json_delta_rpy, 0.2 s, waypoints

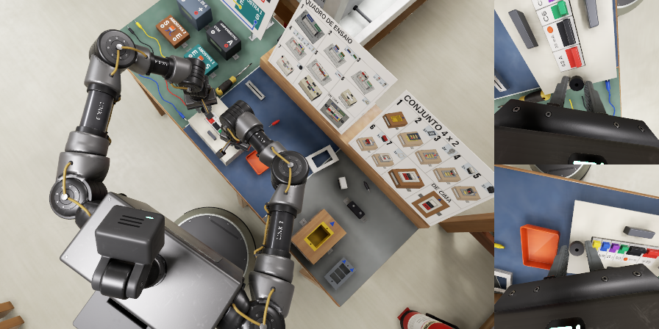R 479 87 954, 0 0 -100, -13 99 0, 32. L 530 277 954, 0 0 -100, -72 70 0, 32. Base. Camera 218 -131 2184, 17 12 -98, 55 -83 0

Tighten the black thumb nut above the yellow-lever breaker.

{"right": {"position": {"x": 0.2, "y": 0.2, "z": 5.8}, "rotation": {"roll": 0.0, "pitch": 0.0, "yaw": 15.5}}, "left": {"position": {"x": 0.2, "y": 0.2, "z": 5.8}, "rotation": {"roll": 0.0, "pitch": 0.0, "yaw": 16.5}}}
